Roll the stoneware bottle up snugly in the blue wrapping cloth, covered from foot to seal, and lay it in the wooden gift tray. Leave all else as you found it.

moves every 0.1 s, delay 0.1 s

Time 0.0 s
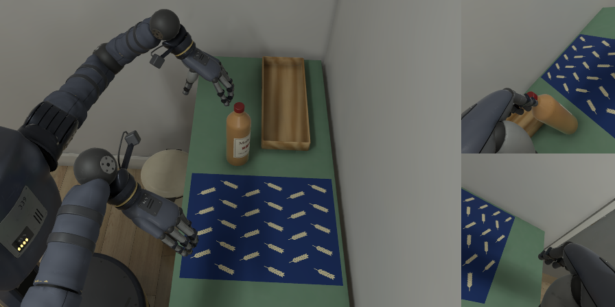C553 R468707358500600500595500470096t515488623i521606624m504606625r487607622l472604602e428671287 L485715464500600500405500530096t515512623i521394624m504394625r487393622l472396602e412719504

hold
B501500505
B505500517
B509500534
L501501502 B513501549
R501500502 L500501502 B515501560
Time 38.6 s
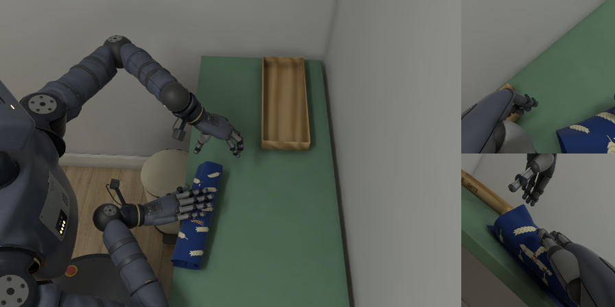C553 R468776409550584521582446522031t556604574i527644596m505655601r483645597l460625582e462755322 L492749443500600500400500505096t515512623i521395625m504394625r487393622l471395602e419715508

Rm500500499l500497504
Ri500499502m500499500l500497504
Rm499499498
Ri500498502m499499499
Rm500500498
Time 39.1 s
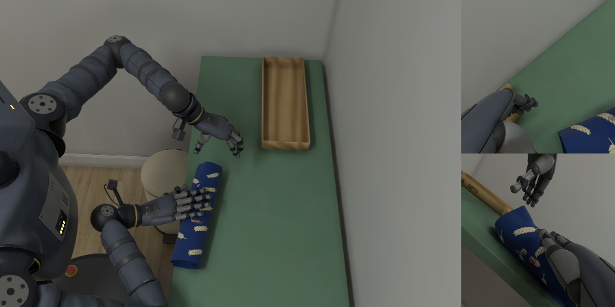C553 R467776409551584521581446522031t555604575i527645596m504654601r483645597l460626582e462755323 L492749443500600500400500505096t515512623i521395625m504394625r487393622l471395602e419715508

Ri500497503m500499501l499496505
Ri500498502m500500502l499495506
Ri500497503
Rl500494506
Rl500494507
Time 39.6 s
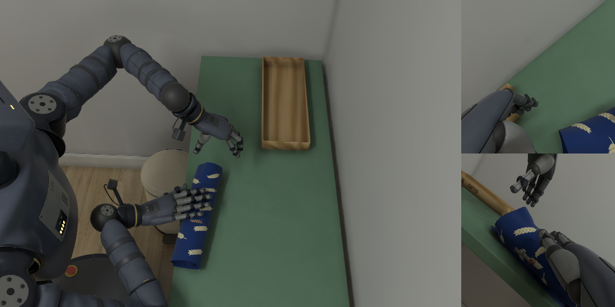C553 R467776409551584521581446522030t555604575i527644596m504654601r483645597l460625583e462755323 L492749443500600500400500505096t515512623i521395625m504394625r487393622l471395602e419715508

Rl500493508
Ri500497503
Rl500492508
Ri500498503
L500503498500501500500
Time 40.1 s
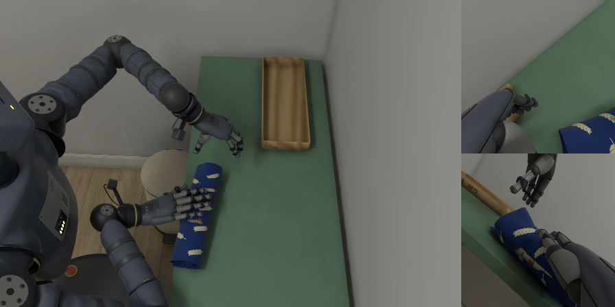C553 R467776409551584520581445522030t555604575i527643597m504654602r483645597l460623585e462755323 L492749443500600500400500505096t515512623i521395625m504394625r487393622l471395602e419715508

L497506494500503500500
R500502499l499493507 L493511488500507500500
R500497499 L489517482501511500500
R504491493e496505489 L487521477501512500500
R510486483i500501499l500496504e498502478 L486522473500512500500
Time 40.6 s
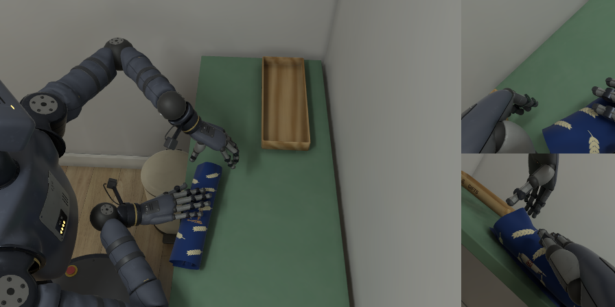C553 R467774408550584520581446522029t555604575i527642599m504654602r483645597l460619589e462755323 L488755436500600501402500518096t515512623i521395625m504394625r487393622l471395602e419717508

R517486471i500502498l500503498e504492464 L487518470500510500500
R523489460l500506495e504485451 L489514467500506500500
R526492455l500505495e501481442 L491511464e524510484
R527494454e496478440 L493509464500501500500
R527494453i500500499e491475440 L494508468
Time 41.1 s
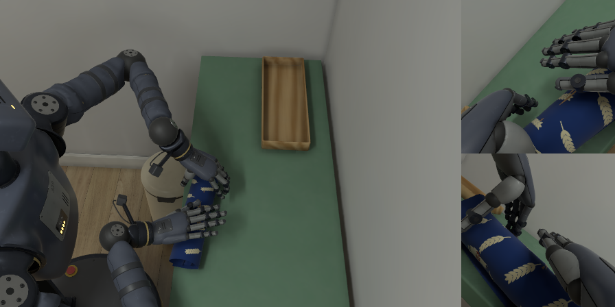C553 R478769389549585521582447522030t555604575i527644597m504654602r483645597l460622587e463750301 L482764419500600501405500530096t515512623i521395625m504394625r487393622l471395602e427723502

R526494453l501500500e486473441 L494509473i500501500m500502500r500501500
R526493454500500500500l501500500e481470444 L496510481t500496501i500505500m500506500r500505500l501503502
R526493455l500499500 L498513488i500504500m500506500
R524494458l500499500 L499513493t500494501m500506500r500504500l500503502
R520495464i500500501l499503496 L499512497t500494500m500506500r500504500l500503501
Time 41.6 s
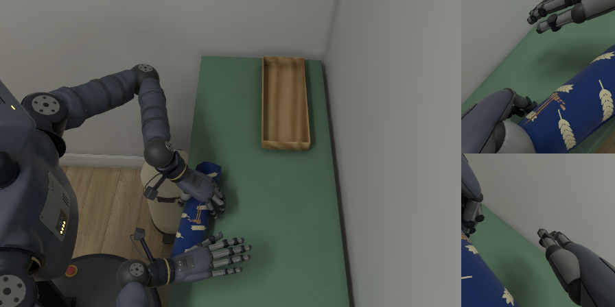C553 R493765364549585521582447522030t555604575i527644596m504654602r483645597l461619590e454735269 L480770407500600501405500530091t515508624i521404627m504400625r487398622l472398604e437729493

R516496473 L499508499t500495500m500506500l500503502
R510497483 Lt500495500i500493498m500506501r500504500l500505502
R505499492 Lt500494500i500491497m500506500r500504500l500505502
R502500497i500500499 Lt500494500m500505500r500504500l500501501
Lt500494500m500505500r500504500l500506502
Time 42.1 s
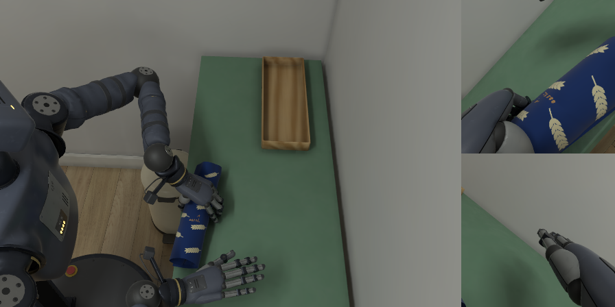C553 R499763353549585521582447522030t555604575i527644597m504654602r483645597l461620589e444727257 L480772407500600501405500530080t515500624i521401626m504410625r487404622l473406607e437731493

Ri500500499 Lt500494500m500505500r500504500l500509502
Lt500499500m500505500r500504500l500506501
Lm500505500r500504500l499501499
Lm500505500r500504500l499499499
Lm500505500r500504500l499499499
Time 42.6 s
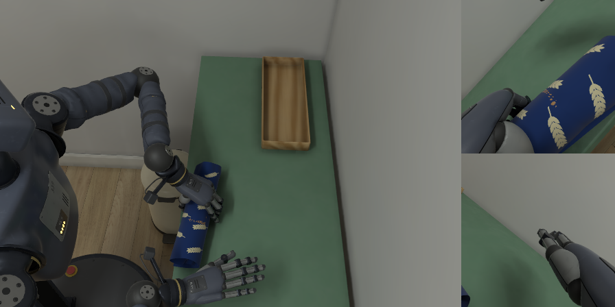C553 R499763353549585521582447522030t555604575i527643596m504654602r483645597l461620589e444727257 L480772407500600501405500530074t516498624i521400626m504417625r487411622l473416611e437731493

Lm500505500r500504500l499498499
Lm500505500r500504500l499498499
Lm500505500r500505500l499495498
Lm500505500r500505500l500493498
Lm500505500r500505500
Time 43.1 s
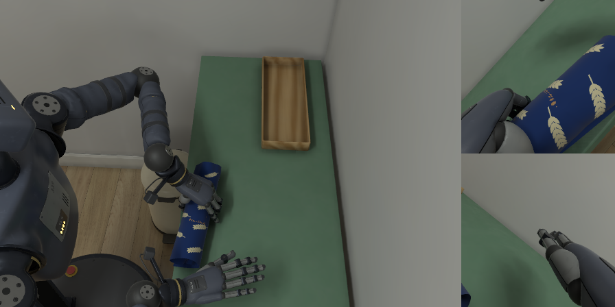C553 R499763353549585521582447522030t555604575i527643596m504654602r483645597l461620588e444727257 L480772407500600501405500530071t516498624i521400626m504424625r488418622l473415610e437731493

Lm500506500r500505500
Lr500505500
Lt499490501i501500500m500504499r500495500
Lt500475499i500508502m501507497l500501500
Lt501462495i500515503m501511496l500502501
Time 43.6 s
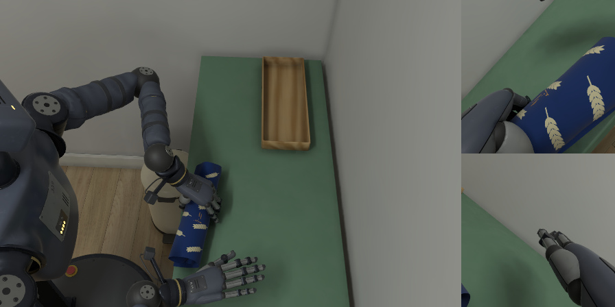C553 R499763353549585521582447522030t555604575i527643596m504654602r483645597l461621588e444727257 L480772407500600501405500530068t516495624i521402627m504423627r488420622l473409609e437731493

Lt502462493i499515502m501514495
Li499516502m500516495r500501500l500502501
Lt502464493
Lt502464493i500516501m500518495r500503500l499500500
hold
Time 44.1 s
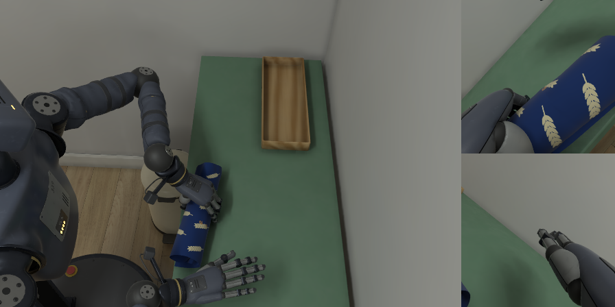C553 R499763353549585521582447522030t555604575i527643596m504654602r483645597l461621588e444727257 L480772407500600501405500530061t516489624i520405627m503422626r488418622l473412609e437731493

L501497500
L500492499t501464492i500515500m501519495r500502500
L500484499
L500475499
L500470500t501464492i501514501m501521495r500503499
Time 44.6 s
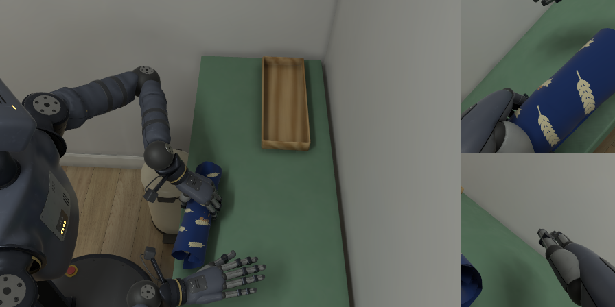C553 R500764353549585521582447522030t555604575i527643596m504654602r483645597l460621588e444727257 L480769407500600500405500530058t518488624i519409626m504421627r488419622l472412610e437730493

Rl500499500 L499466500r500504499
Rl500502497 L499471500t500463492i501514501l500499500
L499480499
L500489500m500521494r500505499
hold
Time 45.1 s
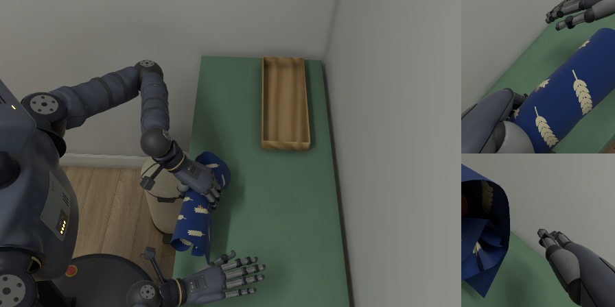C553 R499764353549585521582447522030t555604575i527643596m504654602r483645597l461620589e444727257 L480757406500600500405500530057t518488624i519409626m504422627r488419622l472411609e440725492

Ll500501500
L499497500
hold
Ll500501500
hold
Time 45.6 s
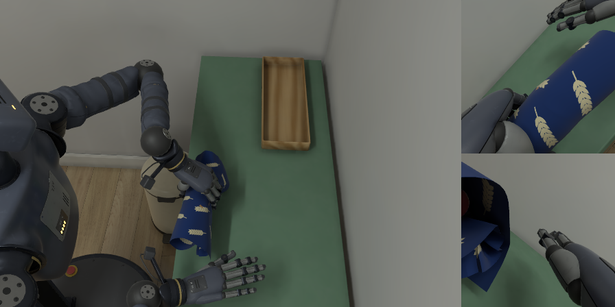C553 R499764353549585521582447522030t555604575i527643596m504654602r483645597l461621588e444727257 L480756407500600500405500530057t518488624i519409626m504422627r487419622l473413609e440724492

Rl499502497 Ll500501500
Ll500501500 B501500498
Ll500501500 B504500495
Ll500501500 B506500492
B508500490
Ll500501500 B509500488
B509500487
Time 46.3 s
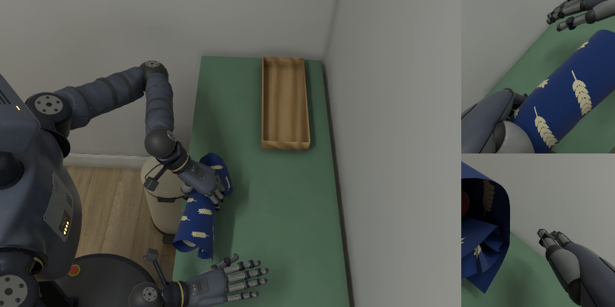C553 R501764351549585520582447520030t555604575i527643596m504654602r483645597l461620588e444727256 L483756405500600500405500532057t518488624i519409626m504422627r487419622l473414609e445724491

Ll500501500 B509500488
B508500490
Ll500501500 B507500491
Ll500502500 B505500494
B502500497
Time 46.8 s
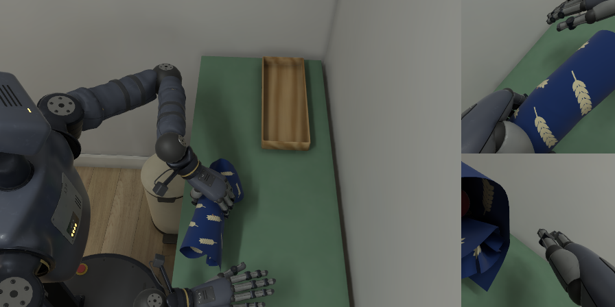C553 R505764346550585518583447516030t555604575i527643596m504654602r483645597l461620588e444727253 L489756400500600500407500536057t518488624i519409626m504422627r487419622l473415609e455724488

hold
Ll500502500
hold
Ll500503500
hold
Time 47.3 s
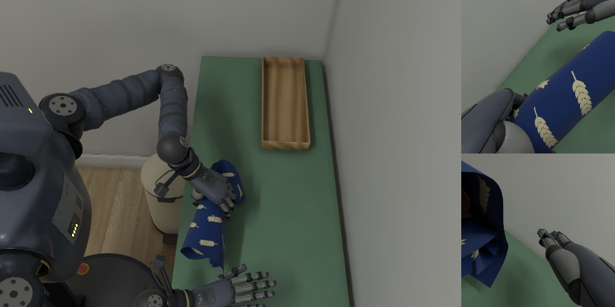C553 R505764345550585518583447516030t555604575i527643596m504654602r483645597l460621588e443727253 L490756400500600500407500537057t518488624i519409626m504422627r487419622l473416609e456724488

Ll500503501
Lt500463491l500504501
Ll500503501
Ll500502500
hold
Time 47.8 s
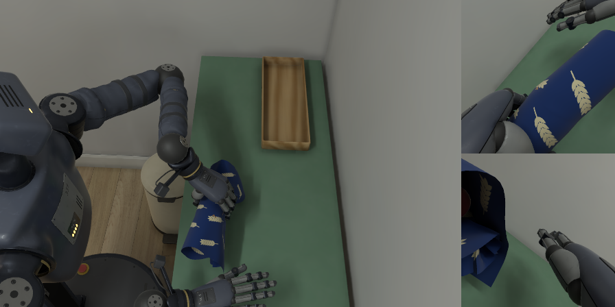C553 R505764345550585518583447516030t555604575i527643596m504654602r483645597l460621588e444727253 L490756400500600500407500537057t519488624i519409626m504422627r487419622l472416609e456724488

hold
Ll500503500
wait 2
Rl500499501 Ll500504501
Rl500502497
hold
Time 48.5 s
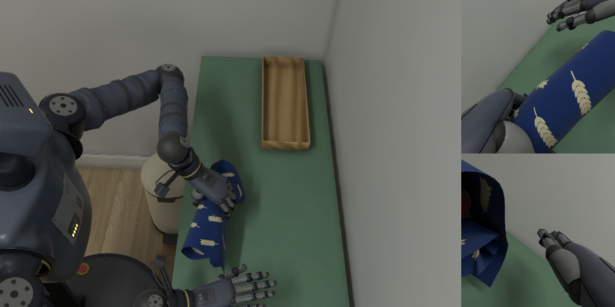C553 R505764345550585518583447516030t555604575i527643596m504654602r483645597l461620589e444727253 L490756400500600500407500537057t519488624i519409626m504422627r487419622l472416609e456724488

Ll500502500
L500497504
L501496509
L504496519500499500500l500503501
L506497529500498500500
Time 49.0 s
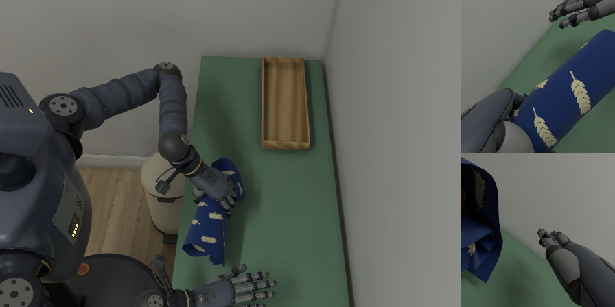C553 R505764345550585518583447516030t555604575i527643596m504654602r483645597l461621588e444727253 L490756403500600500407500537057t519488624i519409626m504422627r487419622l472416609e454724490

L508497540501497500500i501515500
L510496547501497499500l500502500
L511496550501497499500m500521494l500501500
L511497551501497500500i502514501m500522494
L511497551500497500500t499463491l500502500
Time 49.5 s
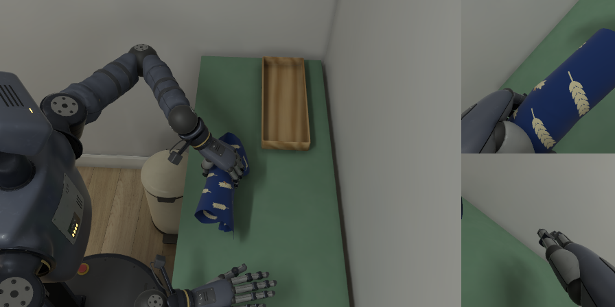C553 R505764345550585518583447516030t555604575i527643596m504654602r483645597l461621588e444727253 L496756427500600500405500532056t519487624i519411626m503422627r487419622l472416609e436719504

L511496551500497499500
L511496551501497499500
L511496550501497500500l500503501
L512496550501497500500
L512497550501497500500
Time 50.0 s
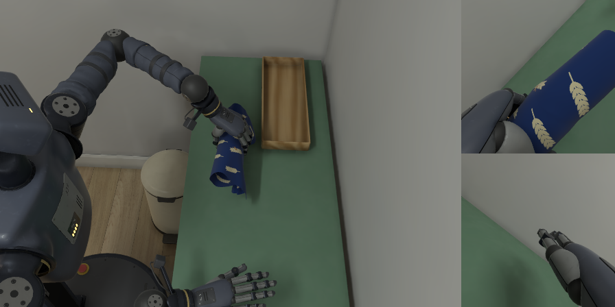C553 R505764345550585518583447516030t555604575i527643596m504654602r483645597l461621588e444727253 L502756455500600500404500526056t519487624i519410626m503422628r487419622l472416609e417713512

L511497551501497499500i501515500l500502500
L511496551501497499500
Rl500499501 L511495550501496500500
Rl499502497 L511496549501497500500t500462491m501523494
L510497549501497499500
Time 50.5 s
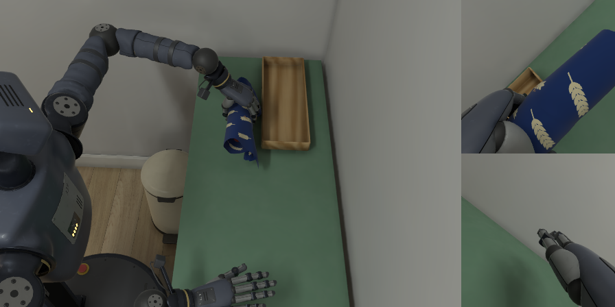C553 R505764345550585518583447516030t555604575i527643596m504654602r483645597l461620589e444727253 L509756484500600500402500520055t519487624i519411625m503422628r487419622l472416609e410709514

L510497548m501523493l500503500
L509497544501498500500i502515501
L508498538
L507499534l500504501e508501499
L506499531i501515500e509499499
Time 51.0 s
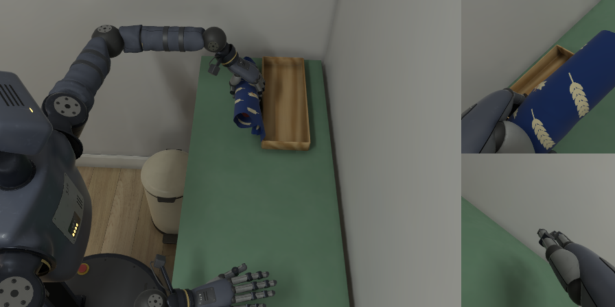C553 R505764345550585518583447516030t555604575i527643596m504654602r483645597l460621588e444727253 L514758508499600499402500517056t519487624i519411626m503423628r487419622l472416609e411710514

L505497524
L503497515l500503500
L501497507
hold
Ll501504501
